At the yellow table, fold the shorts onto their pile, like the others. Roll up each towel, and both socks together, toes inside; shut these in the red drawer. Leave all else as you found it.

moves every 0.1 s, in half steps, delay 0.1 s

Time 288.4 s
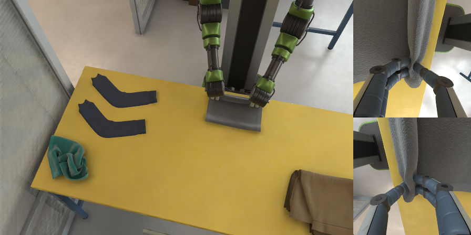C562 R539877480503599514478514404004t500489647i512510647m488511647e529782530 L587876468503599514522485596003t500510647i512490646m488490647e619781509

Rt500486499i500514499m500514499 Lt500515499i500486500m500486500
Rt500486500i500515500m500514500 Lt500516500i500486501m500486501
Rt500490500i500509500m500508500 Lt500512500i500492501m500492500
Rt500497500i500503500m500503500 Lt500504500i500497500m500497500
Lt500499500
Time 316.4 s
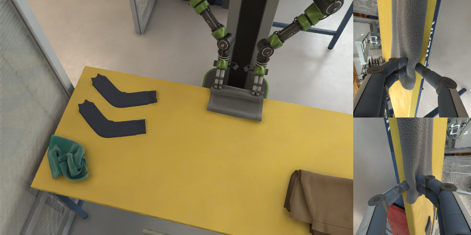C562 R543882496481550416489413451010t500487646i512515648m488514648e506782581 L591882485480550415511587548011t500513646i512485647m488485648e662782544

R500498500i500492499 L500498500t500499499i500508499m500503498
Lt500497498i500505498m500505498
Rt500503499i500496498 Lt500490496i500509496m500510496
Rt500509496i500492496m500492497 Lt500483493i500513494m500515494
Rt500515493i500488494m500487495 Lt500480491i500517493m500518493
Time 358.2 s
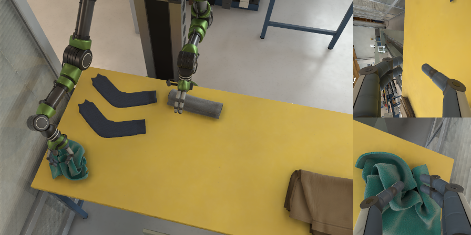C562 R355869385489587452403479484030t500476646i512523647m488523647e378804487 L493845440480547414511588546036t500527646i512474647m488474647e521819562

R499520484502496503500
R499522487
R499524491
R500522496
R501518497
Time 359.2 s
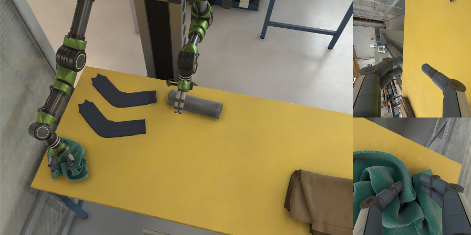C562 R354877381489587453405477480030t500476646i512523647m488523647e375795479 L493845440480547414511588546036t500527646i512474647m488474647e521819563

hold
Rt500505500i500494500m500494500
hold
Rt500505500i500494500
Rt500505500i500494500m500494500
Rt500505500i500494500m500494500
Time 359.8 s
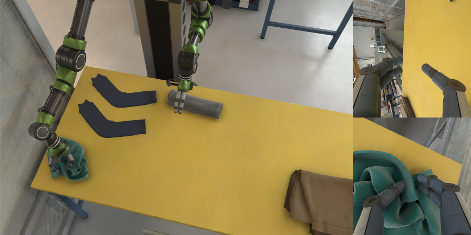C562 R354877381489587453405477480020t500480646i512518647m488518647e375795479 L493845440480547414511588546036t500527646i512474647m488474647e521819563

Rt500505500i500494500m500494500
Rt500505500i500494500m500494500
Rt500505500i500494500m500494500
Rt500505500i500494500m500494500
Rt500505500i500494500m500494500
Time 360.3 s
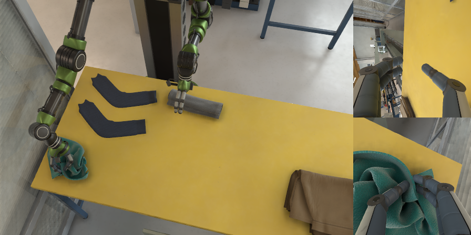C562 R354877381489587453405477480005t500487646i512510647m488510647e375795479 L493845440480547414511588546036t500527646i512474647m488474647e521819563

Rt500506499i500494499m500493499
Rt500507499i500493499m500492498
Rt500507497i500495498m500493497
Rt500515493i500489495m500487494
Rt500523488i500483491m500480490
Rt500524487i500481491m500479490
Ri500482491
Rm500480490
hold
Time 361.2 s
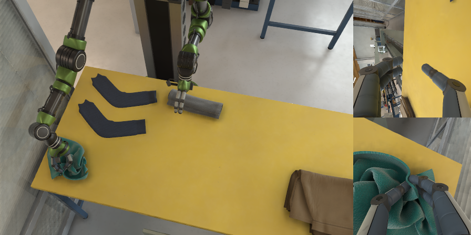C562 R354877381489587453405477480000t500491646i512503647m488506648e375795479 L493845440480547414511588546036t500527646i512474647m488474647e521819563

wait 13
R501496502
hold
hold
R504490502498496501500
R507482503497494502500
R509470506494492506500
R513460509493490507500
R516450511490486511500
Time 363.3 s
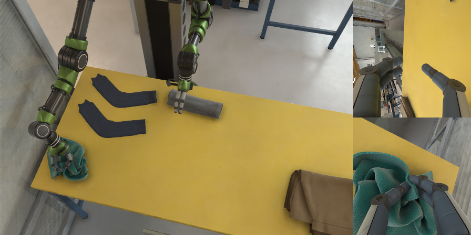C562 R355873381489586450406474477000t500491646i512503647m488506648e377800482 L493845440480547414511588546036t500527646i512474647m488474647e521819563

R521442511490482514500
R525436510489480516500
R530432510487480517500
R532432510488480519500
R533434512489482521500
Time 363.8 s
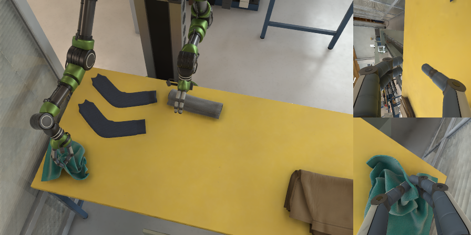C562 R360861382487581442413463468000t500491646i512503647m488506648e382807489 L493845440480547414511588546036t500527646i512474647m488474647e521819563

R536436513492482521500
R540438511493482523500
R541438510494480525500
R544438510493480526500
R547438511493482526500
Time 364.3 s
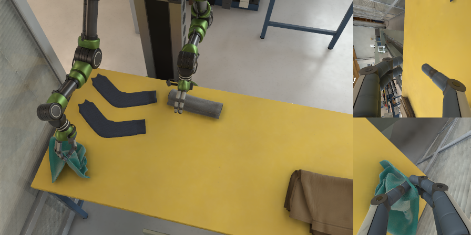C562 R368847385482574435427446459000t500491646i512503647m488506648e389813495 L493845440480547414511588546036t500527646i512474647m488474647e521819562

R550440511493482526500
R552442512492484529500
R554444511492482529500
R557446512491482531500
R557446512491484531500
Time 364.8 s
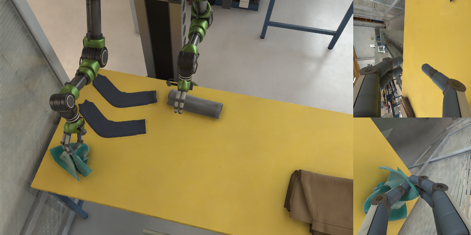C562 R378836386478567429443432454000t500491646i512503647m488506648e394815498 L493845440480547414511588546036t500527646i512474647m488474647e521819562

R561448514492484533500
R562448513492484533500
R564452512491486534500
R561458511491486531500
R555464508492488529500
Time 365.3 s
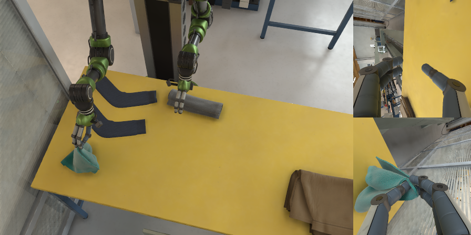C562 R390825389472556422466418454000t500492646i512503647m488505647e402818501 L493845440480547414511588546036t500527646i512474647m488474647e521819562

R547470508494490525500
R538478507494492520500
R528482506495494515500
R518488506 L499498503
hold
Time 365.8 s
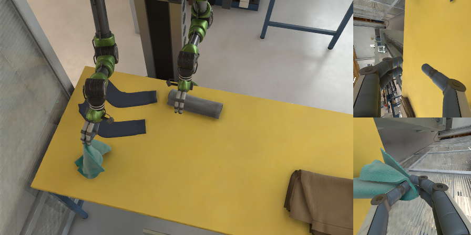C562 R399820390469547418483412456000t500492645i512503647m488505647e407819504 L493845440480547414511588546036t500527646i512474647m488474647e521819562

hold
hold
hold
hold
R499496503 L499496503
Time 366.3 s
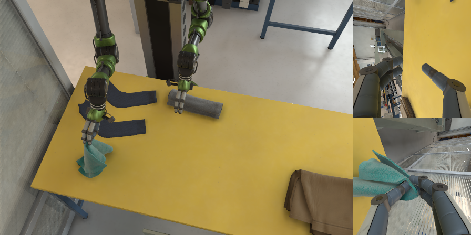C562 R399820390469547418483412456000t500492645i512503647m488505647e407819504 L493845440480547414511588546036t500527646i512474647m488474647e521819562

R499488503e500488500 L499488503e497490499
R498474501e500476500 L501474502e497476499
R498458501e500460500 L501460502e497460499
R499446503e501450497 L499446503e499452498
R499434503e501444494 L499434503e498450497
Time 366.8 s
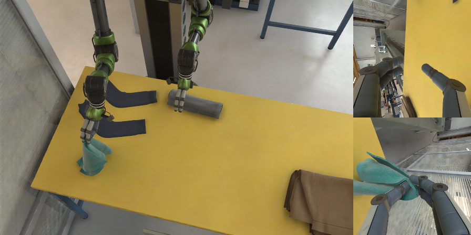C562 R399815390469547418483412456000t500492645i512503647m488505647e407816504 L493840440480547414511588546036t500527646i512474647m488474647e521816562

R501436502e501444494 L499436503e498448497
R501440502e501446497 L501442502e498448497
R501446502e500446500 L500446500e499448498
R499446503e500446500 L498446501e499446498
R499444503e500446500 L499444503e499446498
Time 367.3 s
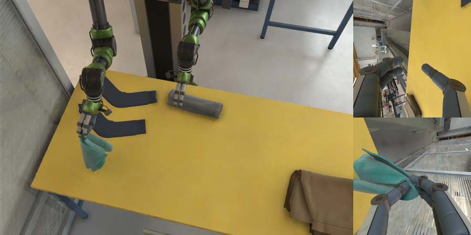C562 R399801390469547418483412456000t500492645i512503647m488505647e407802503 L493827440480547414511588546036t500527646i512474647m488474647e521803562

R499446503e501446502 L499446503e500446500
R499444503e500446500 L499444503e497446499
R499444503e500446500 L499444503e499446498
R499446503e500446500 L499446503e499446498
R499446503e500446500 L499446503e497446499
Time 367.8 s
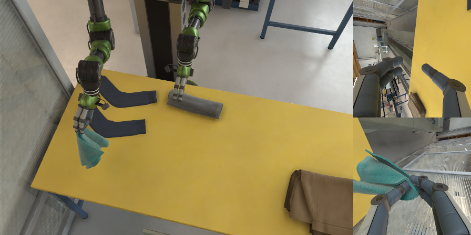C562 R399791390469547418483412456000t500492645i512503647m488505647e407793503 L493816440480547414511588546036t500527646i512474647m488474647e521794562

R499446503e500446500 L501446502e497446499
R499444503e500446500 L501446502e497446499
R499446503e501446502 L499448503e498446501
R499454503e500448504 L499456503e501446502
R502466503e500458504 L499468503e501456502
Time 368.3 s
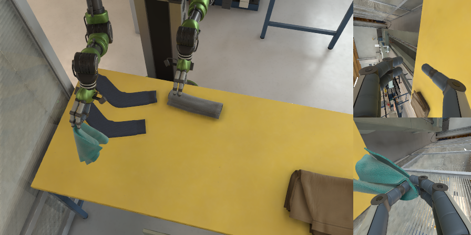C562 R399780390469547418483412456000t500492645i512503647m488505647e407782503 L493805440480547414511588546036t500527646i512474647m488474647e521782562

hold
L499492503
R499496503
hold
hold
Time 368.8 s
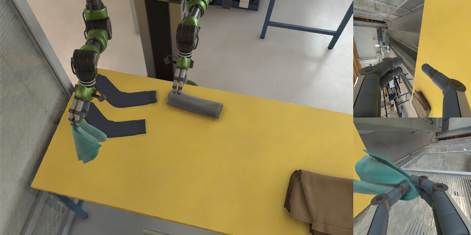C562 R399777390469547418483412456000t500492645i512503647m488505647e407777504 L493803440480547414511588546036t500527646i512474647m488474647e521777562

hold
hold
hold
hold
hold
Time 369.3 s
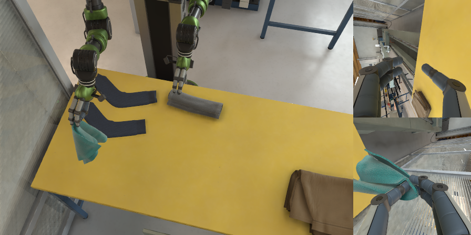C562 R399777390469547418483412456000t500492645i512503647m488505647e407777504 L493803440480547414511588546036t500527646i512474647m488474647e521777562

hold
hold
hold
hold
hold
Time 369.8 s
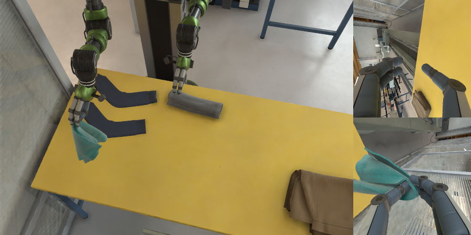C562 R399777390469547418483412456000t500492645i512503647m488505647e407777504 L493803440480547414511588546036t500527646i512474647m488474647e521777562

hold
hold
hold
hold
hold
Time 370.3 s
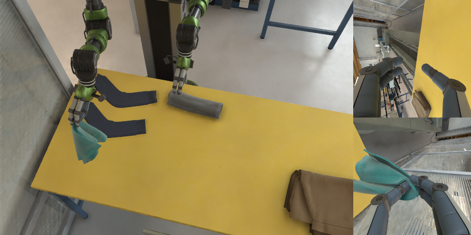C562 R399777390469547418483412456000t500492645i512503647m488505647e407777504 L493803440480547414511588546036t500527646i512474647m488474647e521777562

hold
hold
hold
hold
hold
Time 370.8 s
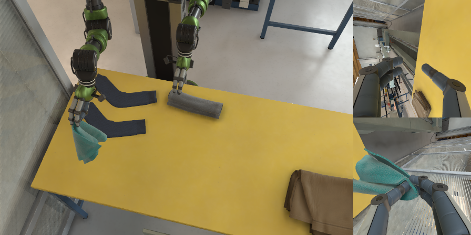C562 R399777390469547418483412456000t500492645i512503647m488505647e407777504 L493803440480547414511588546036t500527646i512474647m488474647e521777562

hold
hold
hold
hold
hold
hold
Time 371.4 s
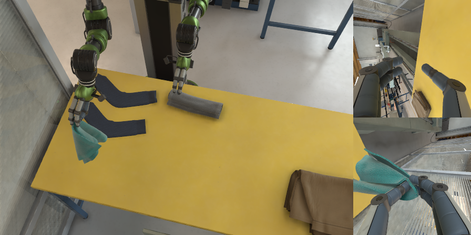C562 R399777390469547418483412456000t500492645i512503647m488505647e407777504 L493803440480547414511588546036t500527646i512474647m488474647e521777562

hold
hold
hold
hold
hold
hold
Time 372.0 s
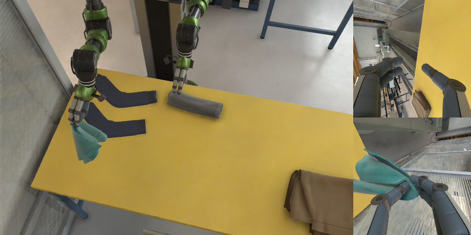C562 R399777390469547418483412456000t500492645i512503647m488505647e407777504 L493803440480547414511588546036t500527646i512474647m488474647e521777562

hold
B500501500
B498508500
B496518500
B493530500
R514496500499500503500 B491540499
B489549499
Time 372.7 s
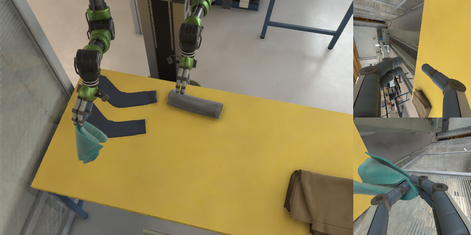C562 R404778390469547418482412456000t500492645i512503647m488505647e415777504 L498802440481547414511588546036t500527646i512474647m488474647e528777563

B488555500
B487559500
B487560499
B487558499
B488555500
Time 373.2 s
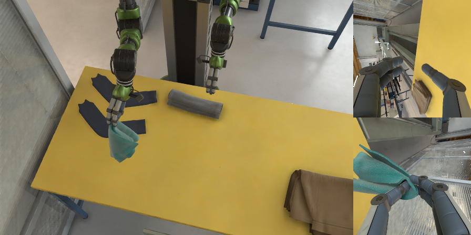C562 R437777390468547418483412456000t500492645i512503647m488505647e445777504 L530803439480547414511588546036t500527646i512474647m488474647e559777562

R496498505 B489549500
B490542499
B492533499
B495523500
B498511500
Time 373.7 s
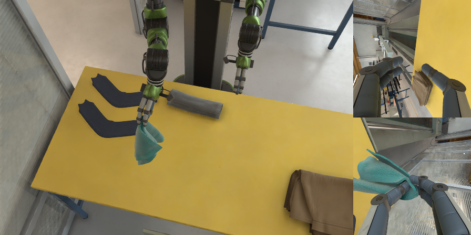C562 R463777390468547418484412456000t500492645i512503647m488505647e470777504 L556803439480547414510588546036t500527646i512474647m488474647e585777562

B499505500
B497509500
B493520500
B489531500
B487540500
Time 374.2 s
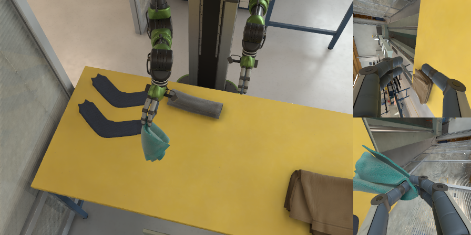C562 R466778390468547418482412456000t500492645i512503647m488505647e478777504 L560802439480547414512588546036t500527646i512474647m488474647e592777562

B484548500
R510496501 B482553500
B481557500
B480559500
B480561500
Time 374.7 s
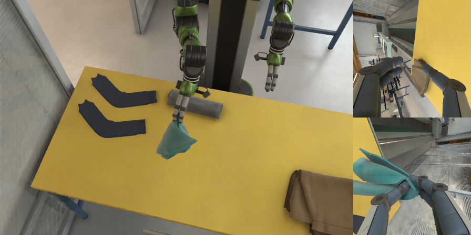C562 R497777393468547418483412456000t500492645i512503647m488505647e505777507 L590802442480547414511588546036t500527646i512474647m488474647e619777565

B480560501
B481559501
B481555500
B483550500
B485543500
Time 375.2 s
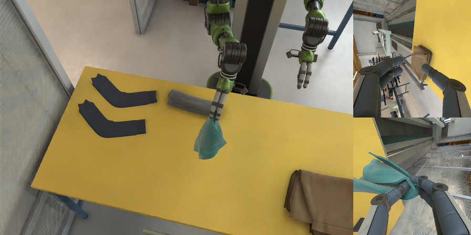C562 R531777396468547418483412456000t500492645i512503647m488505647e539777510 L624803445480547414511588546036t500527646i512474647m488474647e653777568

B488535500
B491526500
B495517500
B498508500
hold
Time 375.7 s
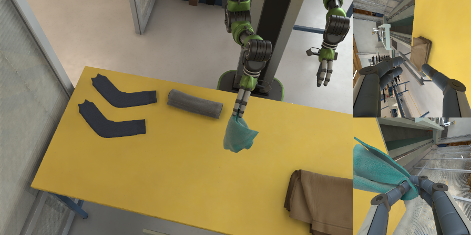C562 R549777398468547418483412456000t500492645i512503647m488505647e557777512 L643803447480547414511588546036t500527646i512474647m488474647e671777570

hold
hold
hold
hold
hold
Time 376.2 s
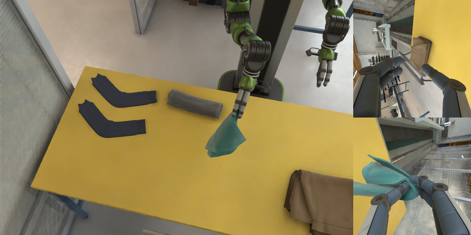C562 R548777398468547418483412456000t500492645i512503647m488505647e557777512 L642802447480547414511588546036t500527646i512474647m488474647e671777570

hold
hold
hold
hold
hold
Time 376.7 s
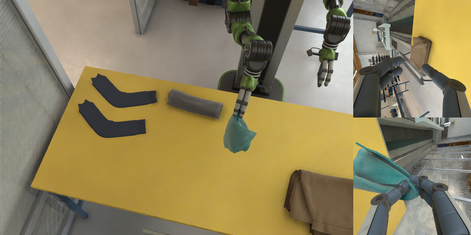C562 R549777398468547418483412456000t500492645i512503647m488505647e557777512 L642803447480547414511588546036t500527646i512474647m488474647e671777570

hold
hold
hold
hold
hold
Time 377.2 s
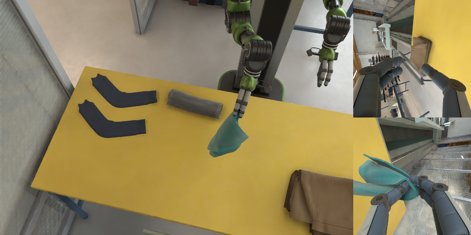C562 R549777398468547418483412456000t500492645i512503647m488505647e557777512 L643802447480547414511588546036t500527646i512474647m488474647e672777570

hold
hold
hold
hold
hold
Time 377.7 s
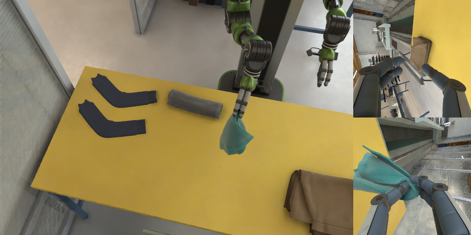C562 R549777398468547418483412456000t500492645i512503647m488505647e557777512 L642802447480547414511588546036t500527646i512474647m488474647e671777570

hold
hold
hold
hold
hold
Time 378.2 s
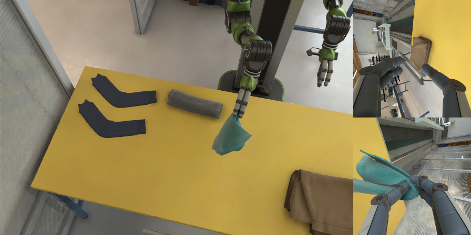C562 R549777398468547418483412456000t500492645i512503647m488505647e557777512 L642802447480547414511588546036t500527646i512474647m488474647e671777570

hold
hold
hold
hold
hold
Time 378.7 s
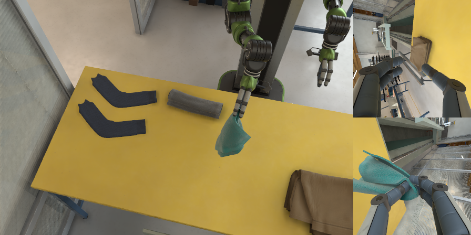C562 R549777398468547418483412456000t500492645i512503647m488505647e557777512 L642802447480547414511588546036t500527646i512474647m488474647e671777570

hold
hold
hold
hold
hold
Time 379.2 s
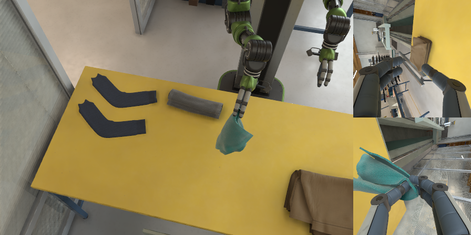C562 R549777398468547418483412456000t500492645i512503647m488505647e557777512 L642802447480547414511588546036t500527646i512474647m488474647e671777570

hold
hold
hold
hold
hold
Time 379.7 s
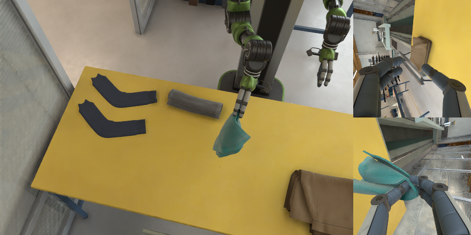C562 R549777398468547418483412456000t500492645i512503647m488505647e557777512 L642802447480547414511588546036t500527646i512474647m488474647e671777570

hold
hold
hold
hold
hold
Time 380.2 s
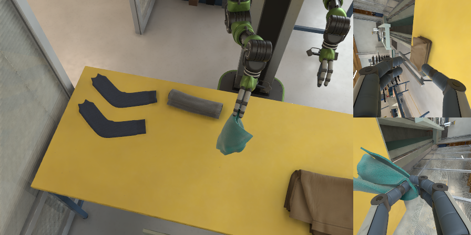C562 R549777398468547418483412456000t500492645i512503647m488505647e557777512 L642802447480547414511588546036t500527646i512474647m488474647e671777570

hold
hold
hold
hold
hold
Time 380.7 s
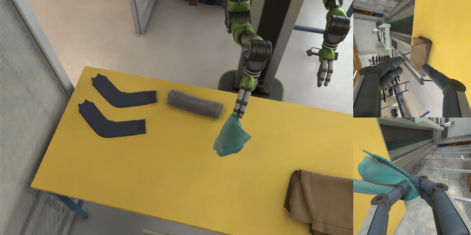C562 R549777398468547418483412456000t500492645i512503647m488505647e557777512 L642802447480547414511588546036t500527646i512474647m488474647e671777570

hold
hold
hold
hold
hold
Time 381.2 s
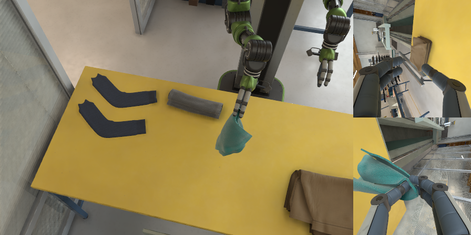C562 R549777398468547418483412456000t500492645i512503647m488505647e557777512 L642802447480547414511588546036t500527646i512474647m488474647e671777570

hold
hold
hold
hold
hold
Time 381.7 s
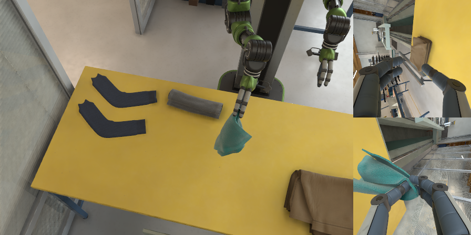C562 R549777398468547418483412456000t500492645i512503647m488505647e557777512 L642802447480547414511588546036t500527646i512474647m488474647e671777570

hold
hold
hold
hold
hold
